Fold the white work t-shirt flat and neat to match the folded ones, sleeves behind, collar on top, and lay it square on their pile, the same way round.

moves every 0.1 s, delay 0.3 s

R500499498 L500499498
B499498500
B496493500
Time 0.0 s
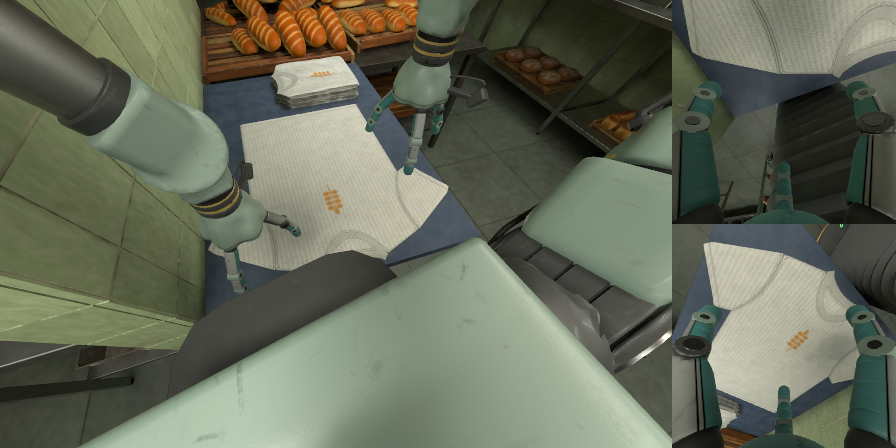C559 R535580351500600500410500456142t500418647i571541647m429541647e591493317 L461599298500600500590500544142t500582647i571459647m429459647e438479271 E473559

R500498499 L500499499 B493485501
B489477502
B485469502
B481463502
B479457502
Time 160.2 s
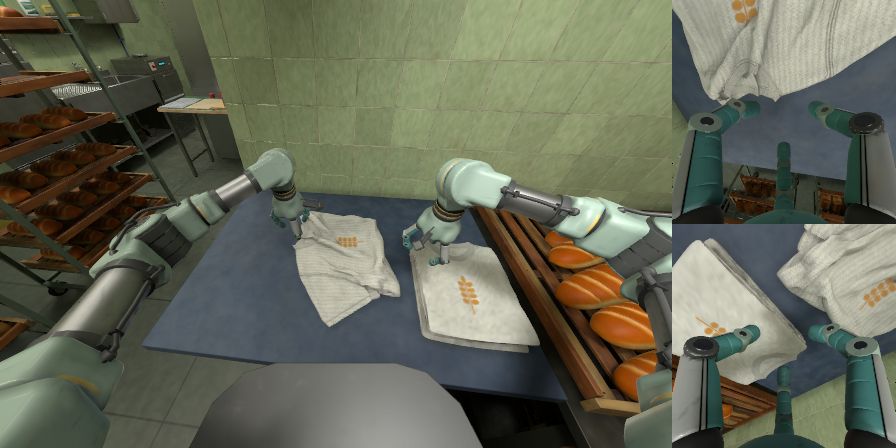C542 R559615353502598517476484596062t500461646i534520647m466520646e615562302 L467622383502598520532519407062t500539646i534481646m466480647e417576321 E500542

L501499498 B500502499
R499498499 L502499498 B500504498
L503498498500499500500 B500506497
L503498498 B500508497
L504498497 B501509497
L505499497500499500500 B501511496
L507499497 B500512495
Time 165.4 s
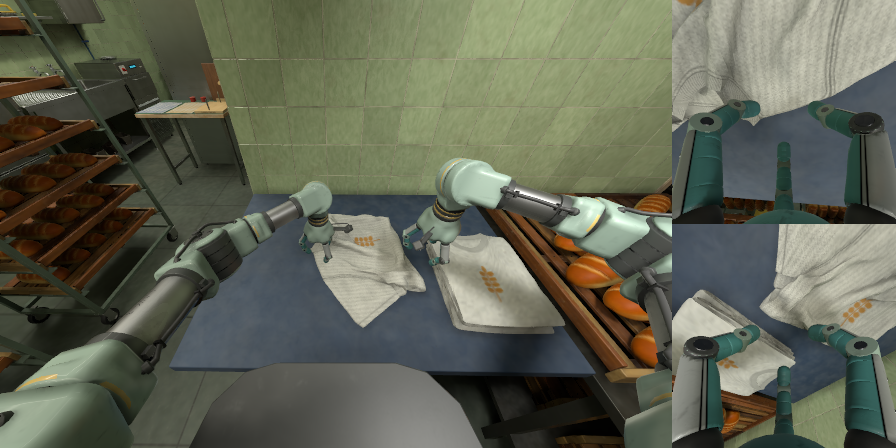C542 R559615353502598517476484596062t500461646i534520647m466520646e615562302 L486647379500600507546507412062t500539646i534481646m466480647e438586322 E500542

L500513498498499500500
L499513498498499500500
L500512498498499499500
L499510498
L499509498499499500500
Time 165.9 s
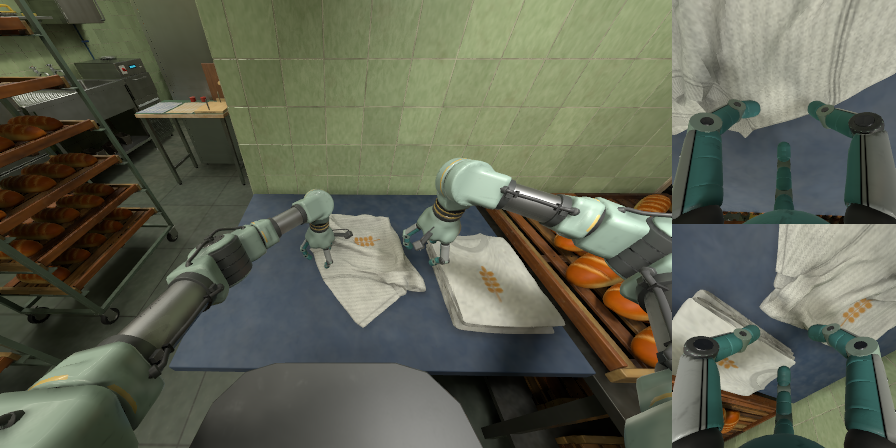C542 R559615353502598517476484596062t500461646i534520647m466520646e615562302 L486656379499600502548502412062t500539646i534481646m466480647e444589321 E500542

L499507498499500500500
L500504498
hold
Li501500501
hold
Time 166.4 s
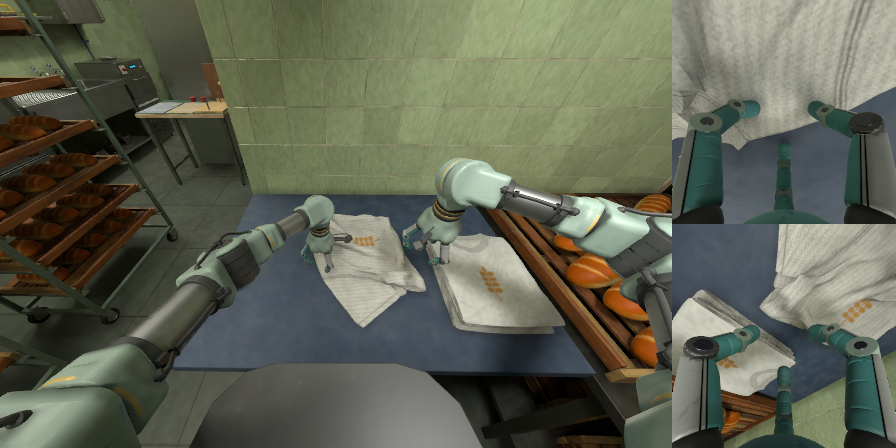C542 R559615353502598517476484596062t500461646i534520647m466520646e615562302 L487660379500600500549500413062t500539646i533481646m466480647e446591321 E500542

Li502500501
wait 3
Li503500502
hold
Lm501501500
Lt500495500i497503500m505503499
Li496503500m505503500
Lm505503500
Lt500495500i496503500m504502500
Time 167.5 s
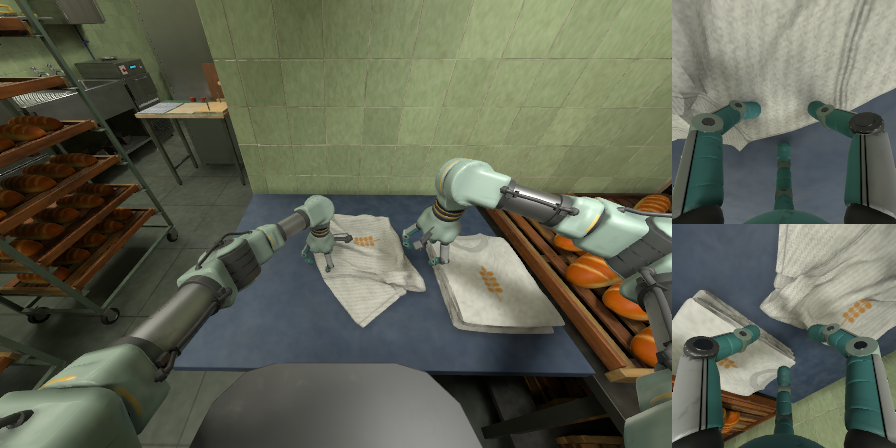C542 R559615353502598517476484596062t500461646i534520647m466520646e615562302 L487660379500600501549500413060t500538646i532481647m467481647e447591321 E500542

L498501497m505503500
Lt500495500i497503500m505503500
Lt500495500i497502500
Li497502501m505503500
Lt500495500i497502501m505503500
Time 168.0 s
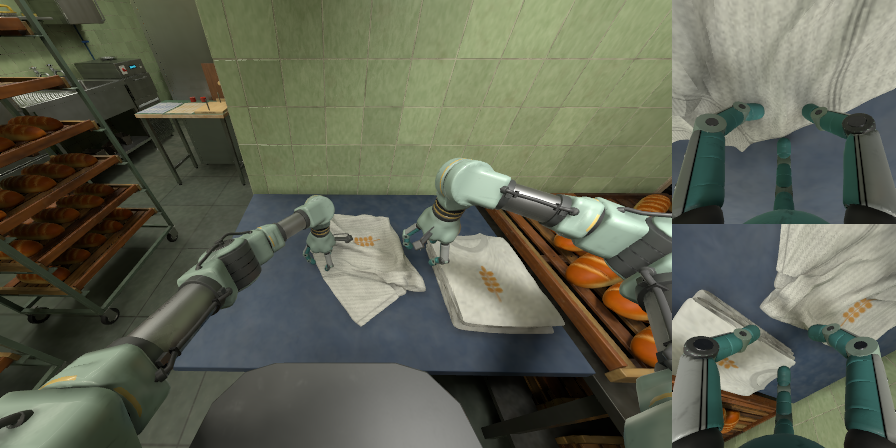C542 R559615353502598517476484596062t500461646i534520647m466520646e615562302 L487660379500600500549500413046t500531646i528483646m474485647e447591321 E500542

Lt500495500i497502501
Li496502500m505503500
Lt500495500i496503500m505503500
Lt500495500i496503500m505503500
Lt500495500i496502500m505503500
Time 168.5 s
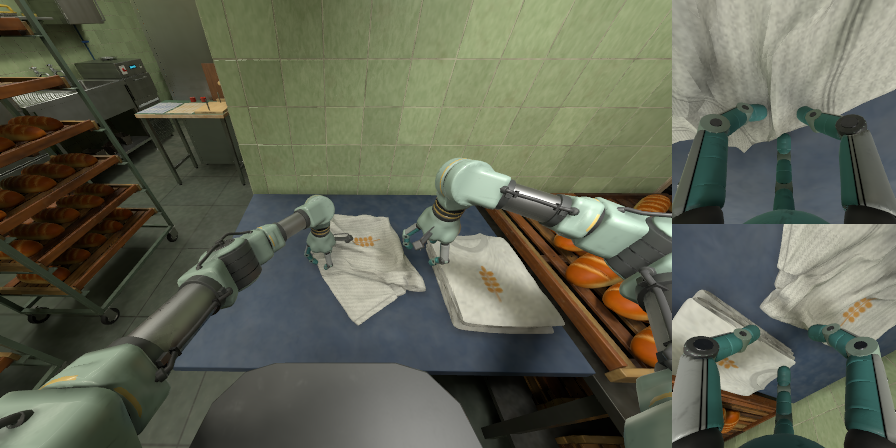C542 R559615353502598517476484596062t500461646i534520647m466520646e614562302 L487660379500600500549500413035t500524646i526485646m480488647e447591321 E500542

Lt500495500i496502500m505503500
Lt500495500m505503500
Lt500495500i497502501m505503500
Lt500495500i497502501m505503500
Lt500495500i497502500m506503499
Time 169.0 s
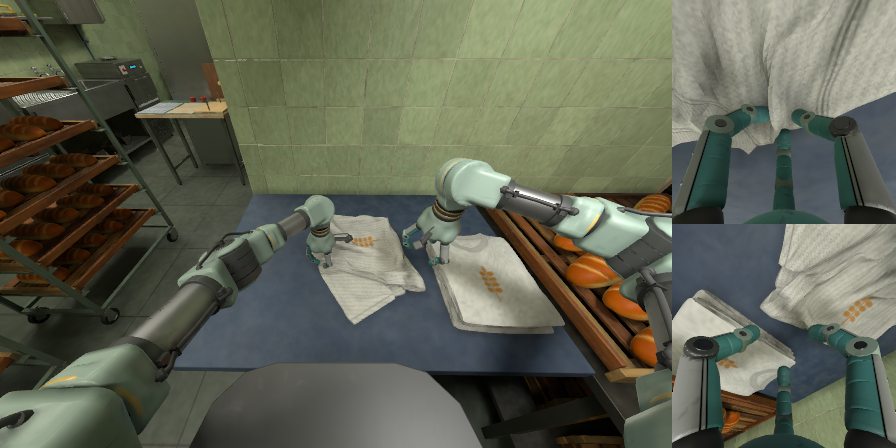C542 R559615353502598517476484596062t500461646i534520647m466520646e614562302 L487660379500600500549500413023t500518647i522488646m486492647e447591321 E500542

Lt500495500i496502500m506503499
Lt500495500i496502500m506503499
Lt500495500m505503500
Lt500494499i496502500m505504499
Lt500494499i496502500m506504499
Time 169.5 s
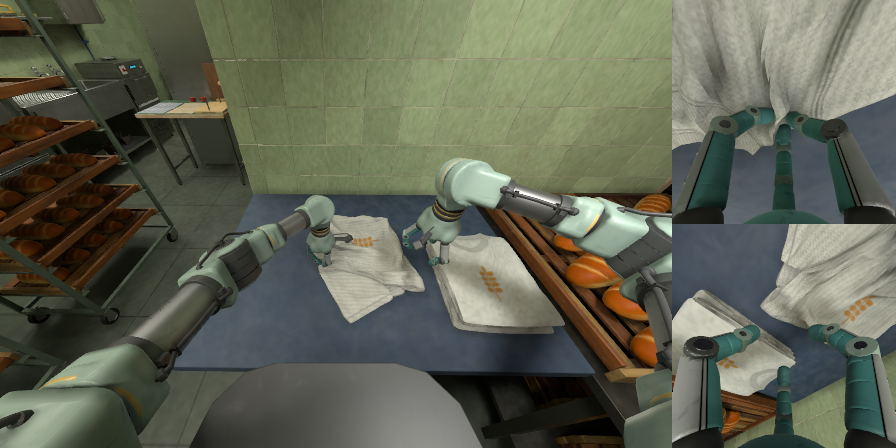C542 R559615353502598517476484596062t500461646i534520647m466520646e614562302 L487660379500600500549500413011t500511647i518490646m493495647e447591321 E500542

Lt500494499i496502500
Li496502500
Lt500493499i495502500
Li495503500
Lt500493496i494503497m510507494
Lt500486492i486509492m518512488
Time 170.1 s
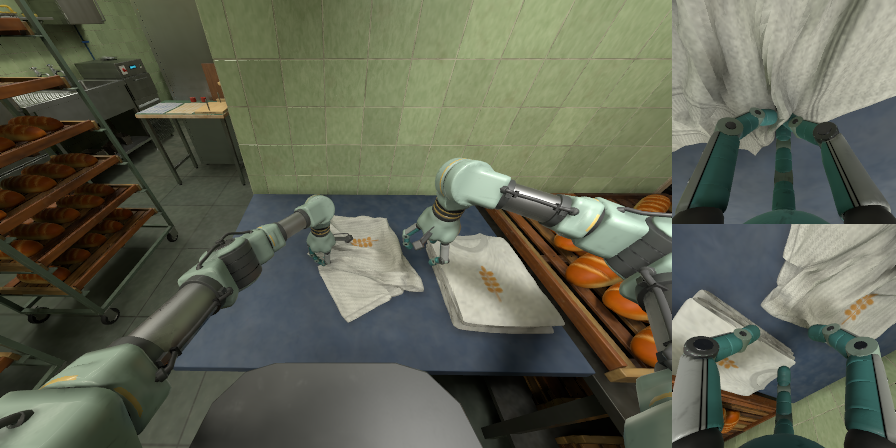C542 R559615353502598517476484596062t500461646i534520647m466520646e614562302 L487660379500600500549500413003t500506648i515491647m495496649e447590321 E500542

Lt500481488i479513486m525516481
Lt500480488i478513486m526516480
hold
hold
L499502497
hold
hold
L500502497
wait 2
L500502497m525517480
hold
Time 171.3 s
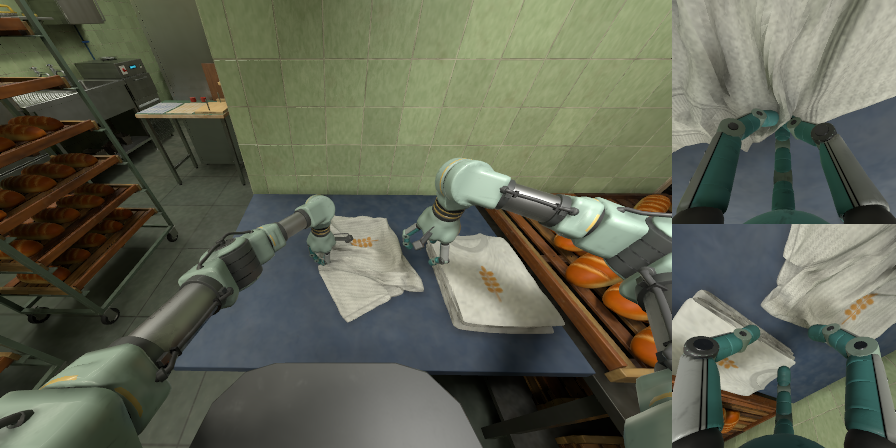C542 R559615353502598517476484596062t500461646i534520647m466520646e615562302 L487660379500600500549500413001t500504647i513492647m496495649e448590321 E500542

L501502497
hold
hold
L501502497
hold
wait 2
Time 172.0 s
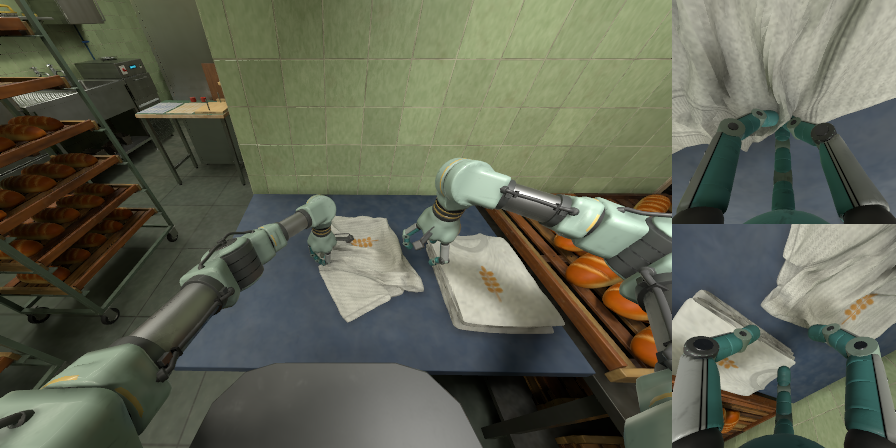C542 R559615353502598517476484596062t500461646i534520647m466520646e615562302 L488660379500600500549500413001t500504647i513492647m496495649e448590321 E500542

L501502497
hold
L501502497
L501502497
hold
L501502497
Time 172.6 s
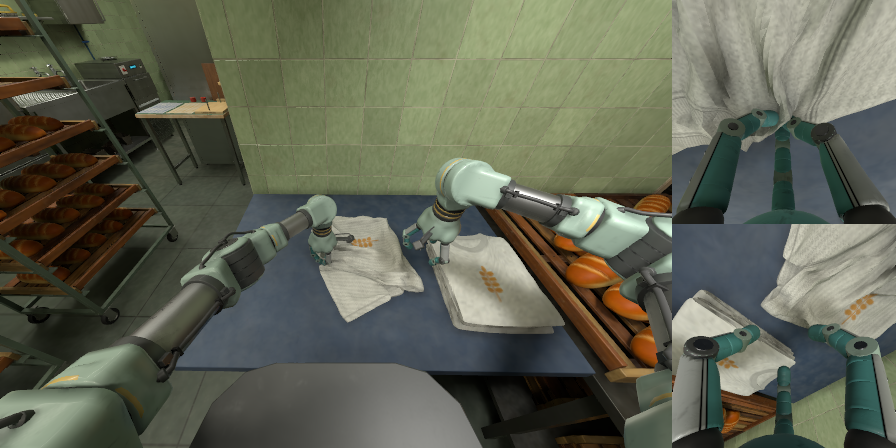C542 R559615353502598517476484596062t500461646i534520647m466520646e615562302 L488660379500600500549500413001t500504647i513492647m496495649e449590321 E500542

hold
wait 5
L500496498
L499489498501500500500
L499483500502500500500
L498478501503500500500
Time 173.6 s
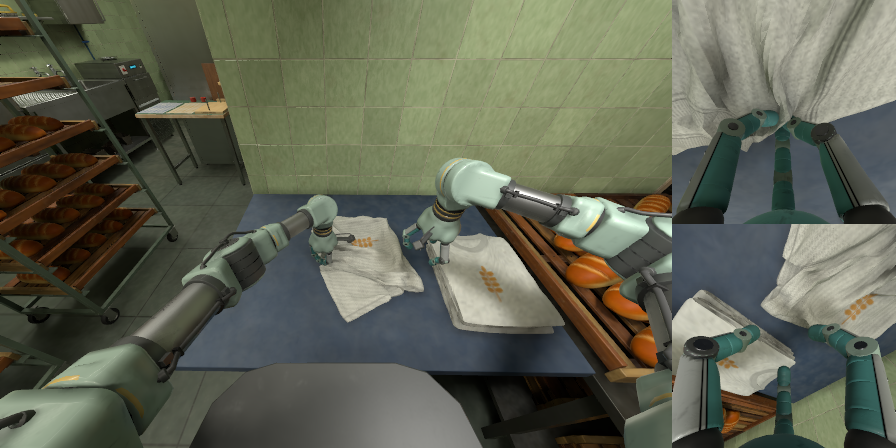C542 R559615353502598517476484596062t500461646i534520647m466520646e615562302 L489660379500600500549500413001t500504647i513492647m496495649e449590321 E500542

L498476501503501500500
L497476502503501500500
L498475503504501499500
L498475504504501499500
L497474505505502500500
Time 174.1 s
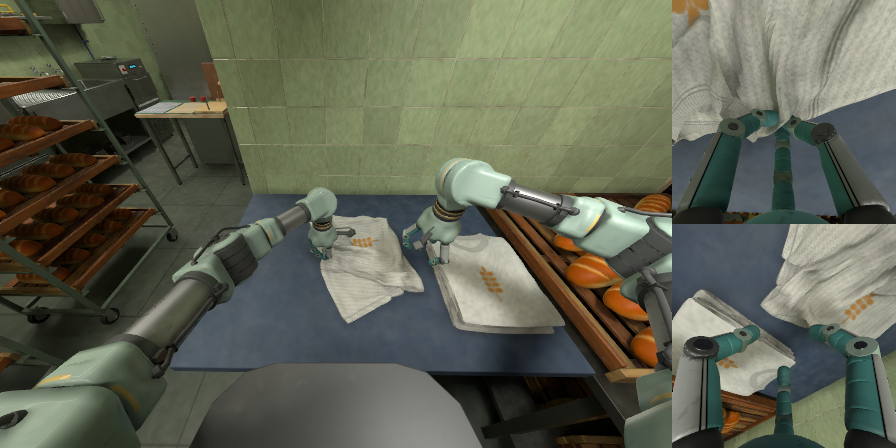C542 R559615353502598517476484596062t500461646i534520647m466520646e615562302 L488651380499600504548504412001t500504647i513492647m496495649e444587322 E500542

L497474507506502500500
L496473509507502500500
L495473510507502500500
L495473511508503501500
L495473513509504501500
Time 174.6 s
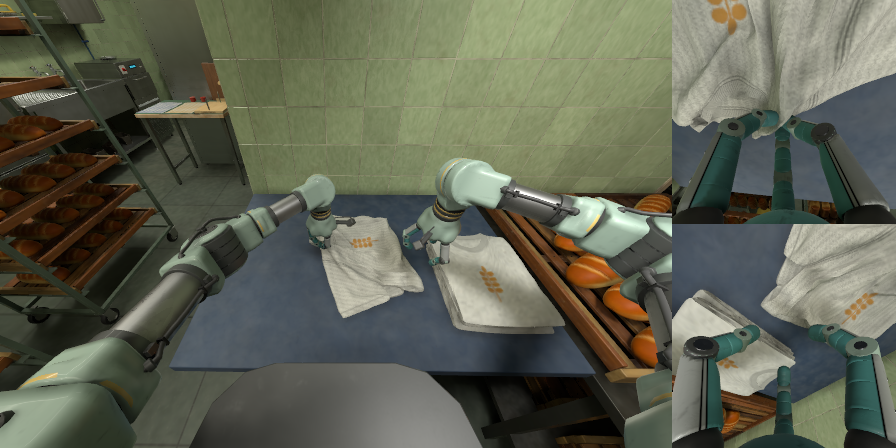C542 R559615353502598517476484596062t500461646i534520647m466520646e615562302 L488640384500599512546511412001t500504647i513492647m496495649e440583324 E500542

L494474514509504501500
L493474515510504501500
L494474515510504501500
L494474515510504501500
L494474516509503501500
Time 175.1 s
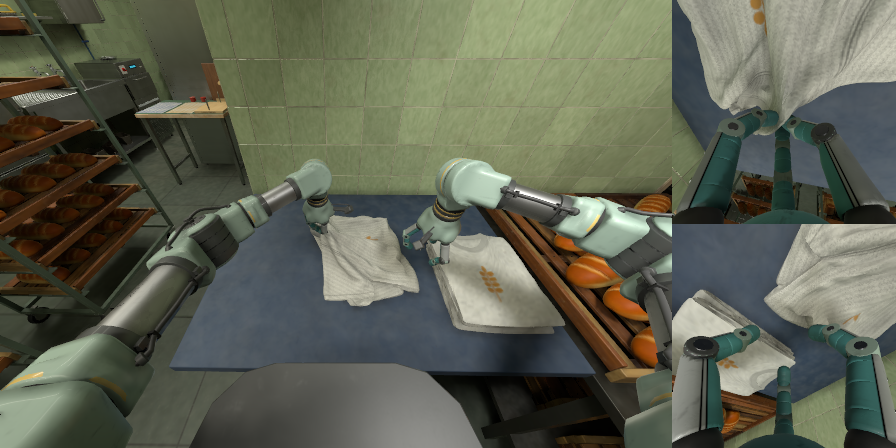C542 R559615353502598517476484596062t500461646i534520647m466520646e615562302 L486628391500597526541524412001t500504647i513492647m496495649e436578325 E500542

L494475515509503501500
L493477515509503501500
L493478515509503501500
L493478516509503501500
L494479516509503501500
